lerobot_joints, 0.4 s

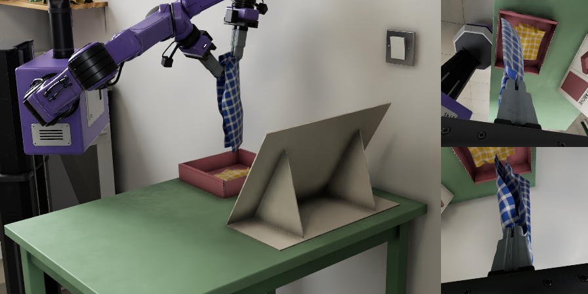R joints 126 47 85 115 -58 -74 52, 492 -51 321, 50 44 -74, -66 75 0, 2. L joints 123 -8 75 24 17 -151 -37, 547 -2 362, -15 -14 -98, 66 -75 0, 3. Torso joints 664. Base. Camera 656 -2018 685, -8 96 -28, 100 7 -3
{"right_j1.pos": 126.3, "right_j2.pos": 47.4, "right_j3.pos": 85.2, "right_j4.pos": 114.9, "right_j5.pos": -58.4, "right_j6.pos": -73.5, "right_j7.pos": 51.8, "right_grip.pos": 2, "left_j1.pos": 123.1, "left_j2.pos": -8.2, "left_j3.pos": 74.6, "left_j4.pos": 24.1, "left_j5.pos": 17.4, "left_j6.pos": -151.2, "left_j7.pos": -36.8, "left_grip.pos": 3, "t1.pos": 664.0, "forward.pos": 0.0, "left.pos": 0.0, "turn_left.pos": 0.0}

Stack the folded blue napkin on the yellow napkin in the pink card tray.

{"right_j1.pos": 126.3, "right_j2.pos": 47.4, "right_j3.pos": 85.1, "right_j4.pos": 114.9, "right_j5.pos": -58.4, "right_j6.pos": -73.5, "right_j7.pos": 51.8, "right_grip.pos": 13, "left_j1.pos": 123.1, "left_j2.pos": -8.1, "left_j3.pos": 74.6, "left_j4.pos": 24.2, "left_j5.pos": 17.4, "left_j6.pos": -151.2, "left_j7.pos": -36.9, "left_grip.pos": 0, "t1.pos": 664.0, "forward.pos": 0.0, "left.pos": 0.0, "turn_left.pos": 0.0}
